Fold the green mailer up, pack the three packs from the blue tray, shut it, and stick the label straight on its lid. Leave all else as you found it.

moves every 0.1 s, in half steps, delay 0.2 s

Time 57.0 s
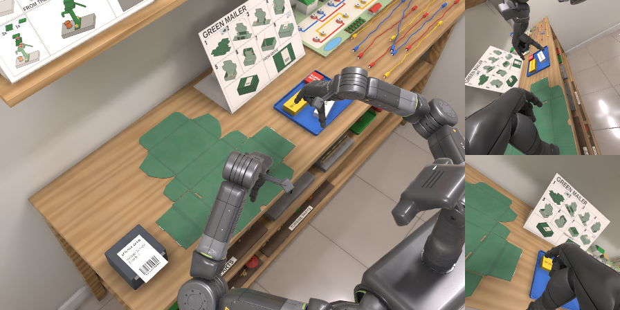C553 R560759483500600500440500580072t515488623i515605624m506544575r490540566l479539560e645746466 L520757418500600500461500408053t515499625i515407626m506456574r490460566l478461559e486759343

R499500496498500501500
R498502491495500504500
R492504484492498506500
R488508476486498509500e503502500
R484510467480498511500e506502501
R483512460474498513500e507504499
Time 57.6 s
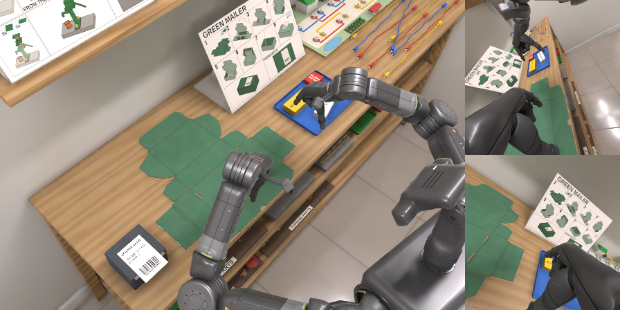C553 R558759481498600496439502579072t515488623i515605624m506544575r490540566l479539560e645747466 L520757418500600500461500408053t515499625i515407626m506456574r490460566l478461559e486759343

R478514451470498517500e507508499
R477514444464498519500e510510500
R477514434458498518500e510512500
R476508426451500519500e510514500
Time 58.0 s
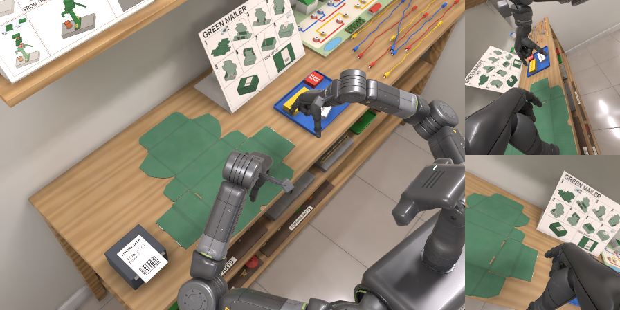C553 R554762473488597479438510578072t515488623i515606624m506544575r490540566l479539560e647748466 L520757418500600500461500408053t515499625i515407626m506456574r490460566l478461559e486759343

R476502419444504520500e510512500
R478494415437506520500e514516499 L502498499
R479484411428508520500e514516499
R483474413421510517500e517518499
